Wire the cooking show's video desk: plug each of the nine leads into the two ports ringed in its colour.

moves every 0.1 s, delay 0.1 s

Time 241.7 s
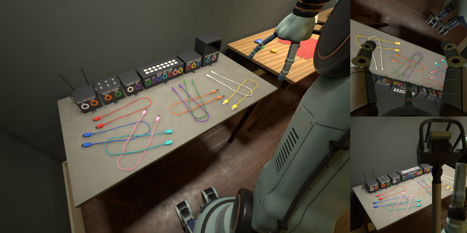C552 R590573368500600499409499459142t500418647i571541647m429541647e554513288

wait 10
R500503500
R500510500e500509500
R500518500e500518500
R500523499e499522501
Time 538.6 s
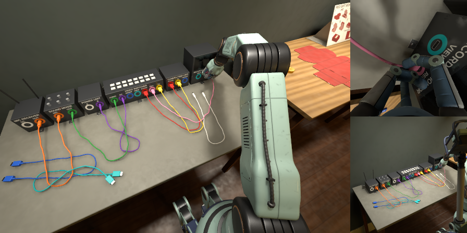C552 R554639435488592536469462587018t500528602i508491626m492493628e552551331

R502500494
hold
R500500498
hold
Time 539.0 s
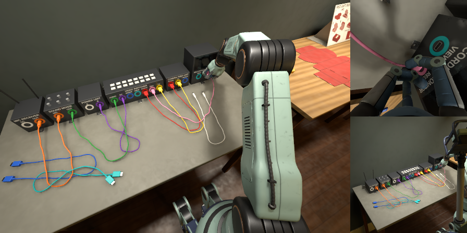C552 R555639433488592537469461587014t500528602i508497629m492499630e553549329

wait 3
R500500500t500476522i508510504m492508502
R500500501t500454530i513513504m488511503
Ri514515504m487513503
R499499501t500471513i512514503m489512502
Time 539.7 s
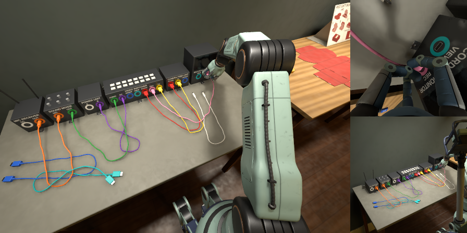C552 R555639433488592536469462587006t500510621i512501631m488503631e553549330

R501500498t500479508i503509501m498505500
R502498495t500483507i497500500m502499500
R504490490t500485506i495496499m504497500
R506481486t500490504
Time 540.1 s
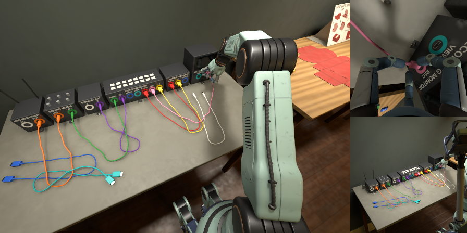C552 R555637432488592537469461587029t500481632i521514633m480513633e553547328

R503475483t500497501
R496475481499500500500t500506499m501499500
R482482482498501500500t500509498
R467492483498501499500t500508498
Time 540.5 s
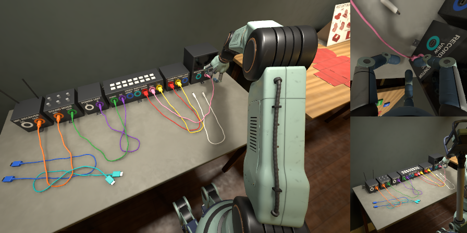C552 R556628425488592536469462587028t500473635i517510633m483510633e552538322

R454497483497502499500t500504498
R444498480496503499500
R440499479496503499500
R440499478497502499500
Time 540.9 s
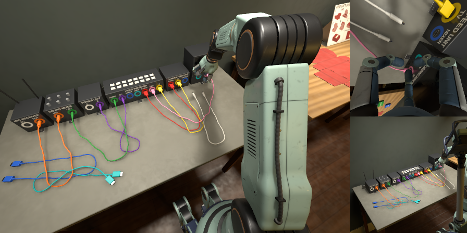C552 R537625417490594533471466589023t500481633i517510633m483510633e543532316

R440499478496502500500
R440499478496503500500
R439499478496503499500
R439499478496502499500
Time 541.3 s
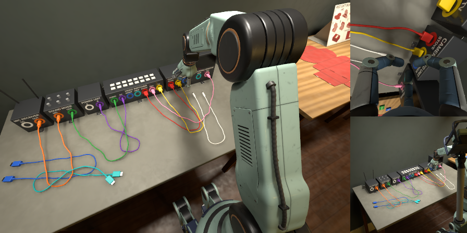C552 R507625406493596528475472592023t500481632i517510633m483510633e531530310

R440499479496502500500
R440499478496503500500
R442500475496503500500
R443499471497502500500
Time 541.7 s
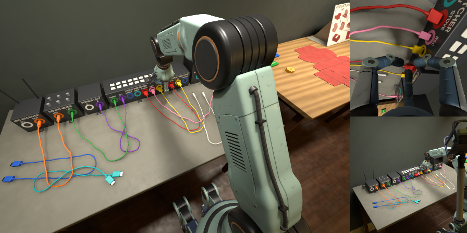C552 R484625397496597523478476595023t500481632i517510633m483510633e523532309

R446499466497502500500
R450499461496503500500
R455500455496503500500
R460499451497502500500
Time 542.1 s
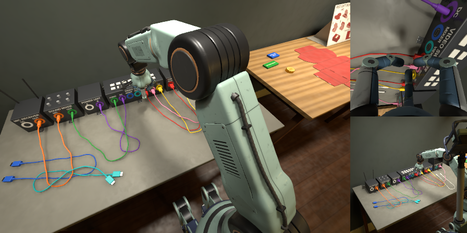C552 R460624382497598519481481596023t500481632i517510633m483510633e513534306

R463499447497502500500
R465499446496502500500
R465500446496502500500
R465499447496502500500
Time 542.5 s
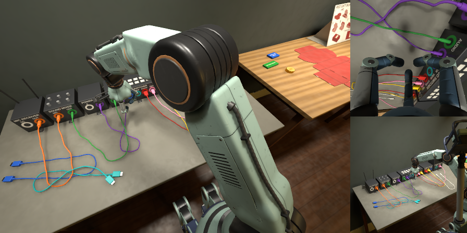C552 R444624360499599514485486598023t500481632i517510633m483510633e507532298

R465499446496502500500
R466499446496502500500
R466500446497502500500
R465500446497502500500
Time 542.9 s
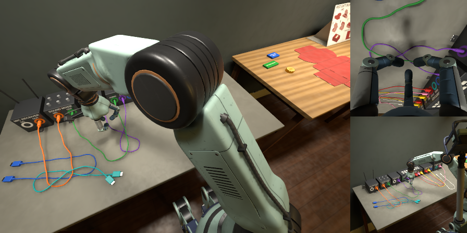C552 R428623336500600510488490599023t500481632i517510633m483510633e501531290

R465500446496502500500
R466499446496502500500
R466499447496502500500
R466499447496502500500
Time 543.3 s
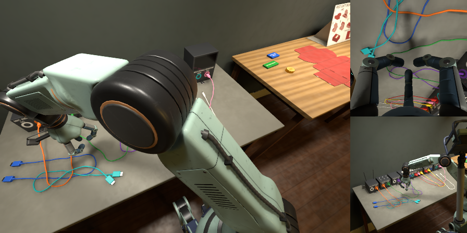C552 R413623312501600505491495599023t500481632i517510633m483510633e492534283

R469500452497502501500
R472500457497502501500
R480500469
R488500482499501500500
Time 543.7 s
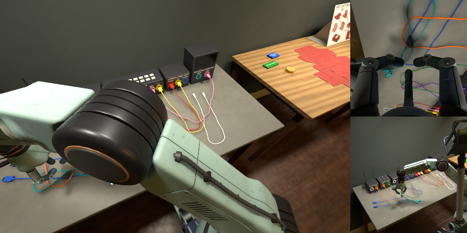C552 R399623290501600501494499600023t500481632i517510633m483510633e483540275

R495500492
hold
hold
hold
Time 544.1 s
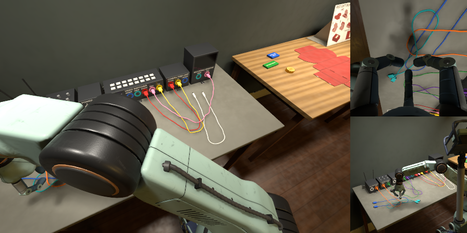C552 R396623285501600500495500600023t500481632i517510633m483510633e480542273

B500501500
B500508500
B501516500
B502524500
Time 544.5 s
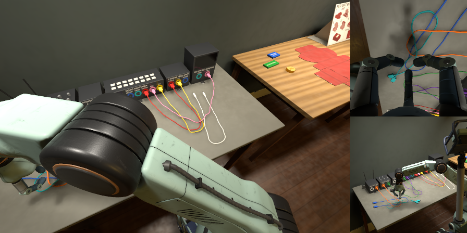C553 R396623285500600500495500600023t500481632i517510633m483510633e480542273

B502528500
R499500500 B501529500
B501527500
B501522500
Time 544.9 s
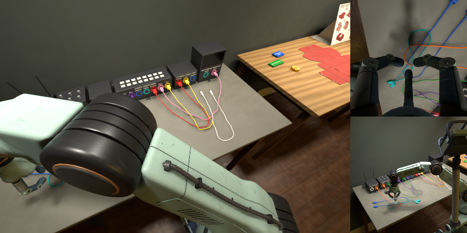C552 R396623285501600500495500600023t500481632i517510633m483510633e482542274

B501514500
hold
hold
hold
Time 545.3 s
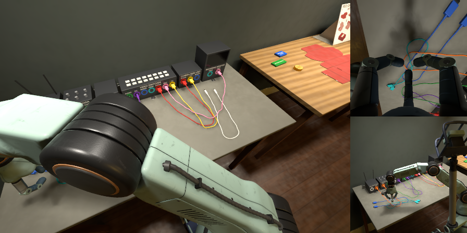C552 R396623285501600500495500600023t500481632i517510633m483510633e481542273

hold
hold
hold
hold
R500505500
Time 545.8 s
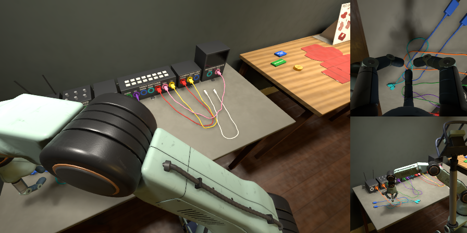C552 R396623285501600500495500600023t500481632i517510633m483510633e480542273

R500512500
R500521500
R500527499
R500524499
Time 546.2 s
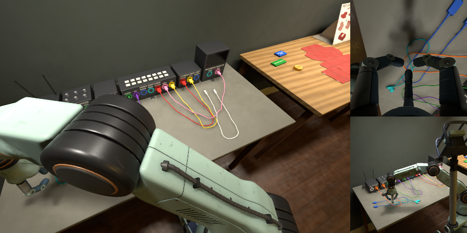C552 R396628285501600500495500600023t500481632i517510633m483510633e479543273

R500516500
R500508500
hold
hold
